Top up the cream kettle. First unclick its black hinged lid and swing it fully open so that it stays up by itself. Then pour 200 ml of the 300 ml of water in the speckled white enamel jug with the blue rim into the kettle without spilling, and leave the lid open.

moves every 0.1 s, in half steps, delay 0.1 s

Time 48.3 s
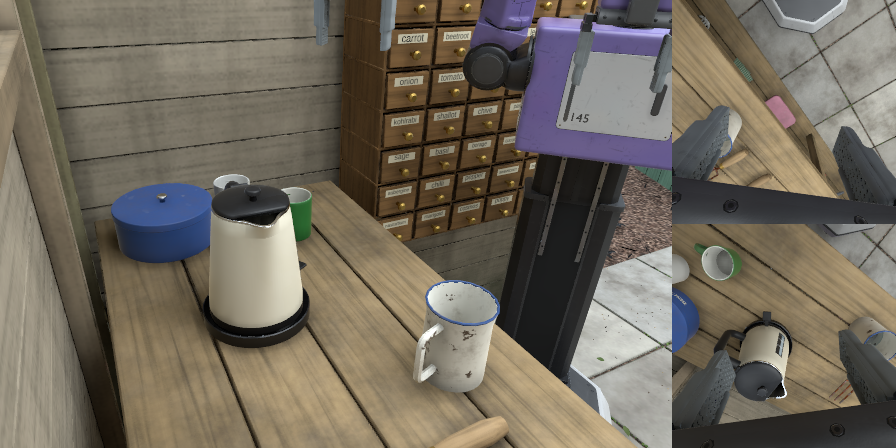C529 R505533463500600500594500467094e581477500 L600540438500600500594500467094e684484445

hold
R498500498502498500500
R493504495504492500500
R486508486508484501500
R479514476512476501500
R468520464516466502500
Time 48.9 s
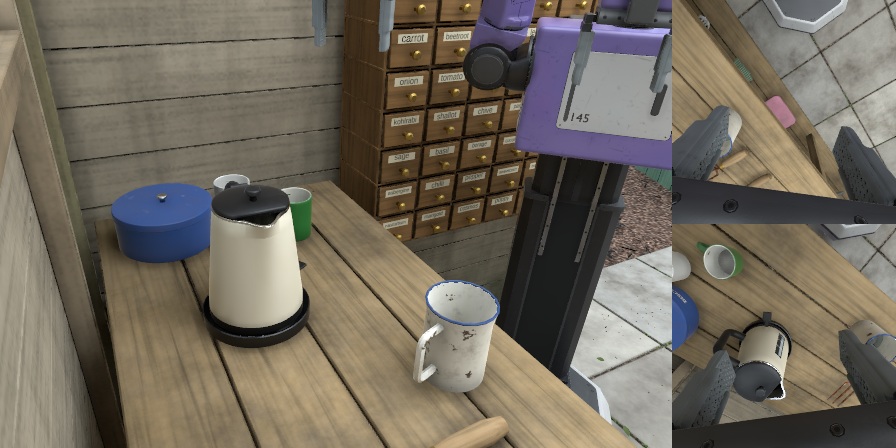C529 R504533462500600503596501473094e578478498 L600540438500600500594500467094e684484445

R456528453518456502500
R445538440518448502500
R435546427516442500500
R428558418510442499500e404544453
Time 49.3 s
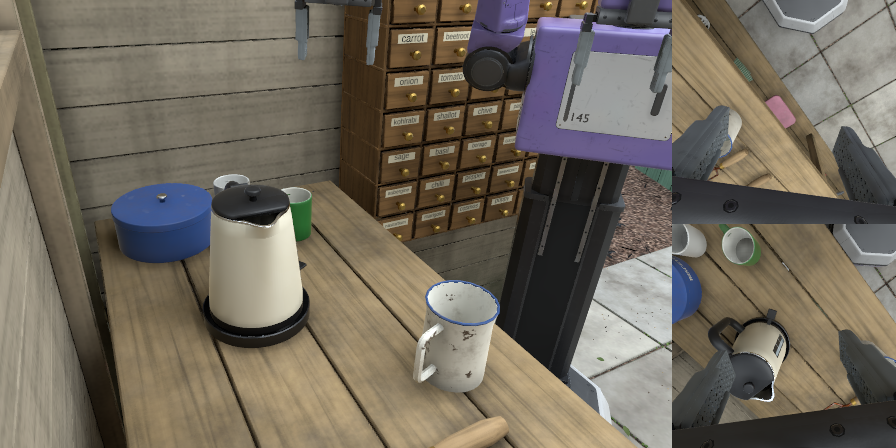C529 R496538453497599513600503500094e566482491 L600540438500600500594500467094e684484445

R421568413504444496500e386552469
R419574415495452495500e375560484
R418578419487462493500e378570488
R425574428483474494500e392576491
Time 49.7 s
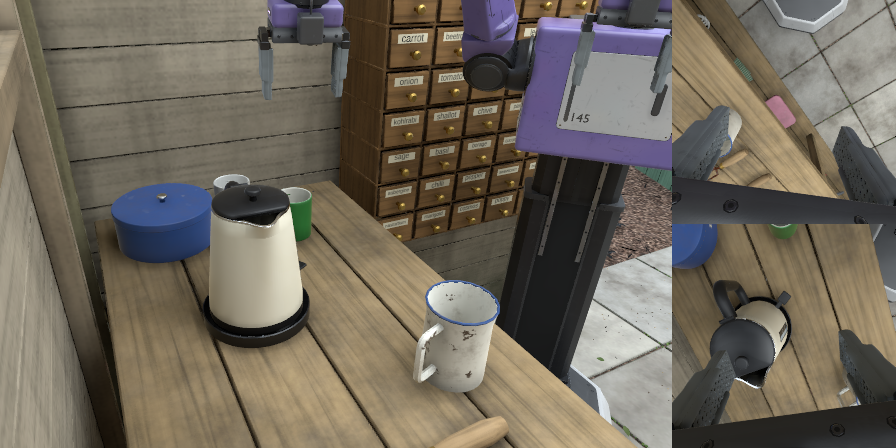C529 R483550438495599515595500532094e545492486 L600540438500600500594500467094e684484445

R434568437481482494500e412576486
R446554450481490494500
R457544463483494494500
R471530475
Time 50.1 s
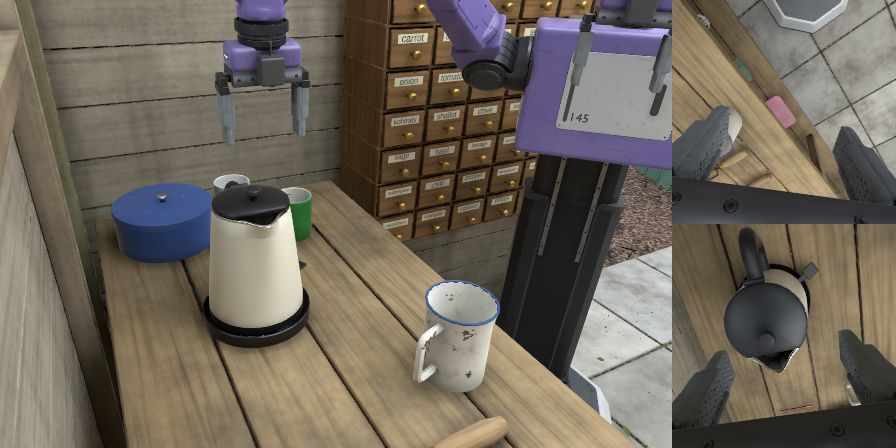C529 R471562428499600505591499542094e532505483 L600540438500600500594500467094e684484445

R484518486492500499500e476524501
R493506493
hold
hold
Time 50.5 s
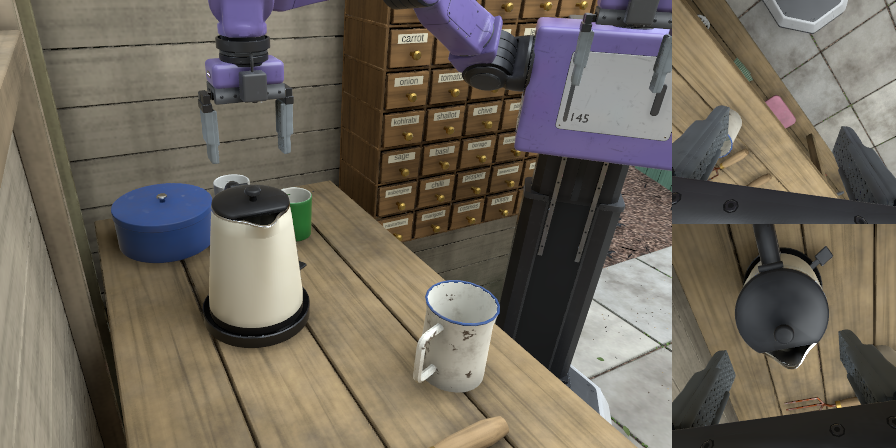C529 R468565425500600500591500542094e529508483 L600540438500600500594500467094e684484445

hold
hold
R500506500500500500460
R500512500500500500460
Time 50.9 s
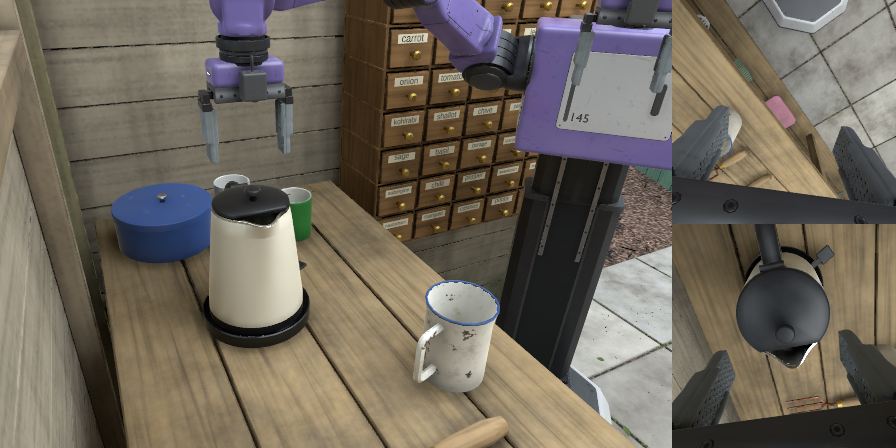C529 R468565425500600500591500542094e529508483 L600540438500600500594500467094e684484445

R502524500500500498460
R502534498500500500474
R500542498500500500500
R500546500
